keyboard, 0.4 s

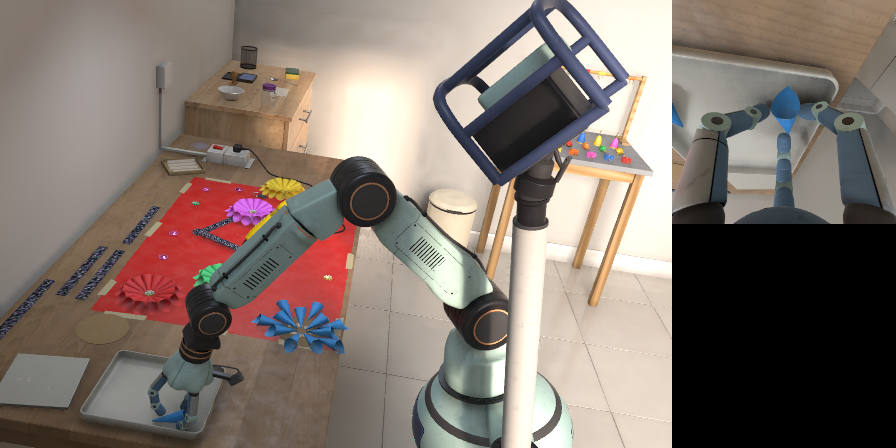R -194 948 982, -21 98 -1, -45 -11 -89, 38, tips 0 -27 147, 24 13 147, -23 13 147. Base. Camera 1722, 6 45 89, 99 -13 0

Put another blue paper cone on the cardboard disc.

> a1 s3 q4 x1
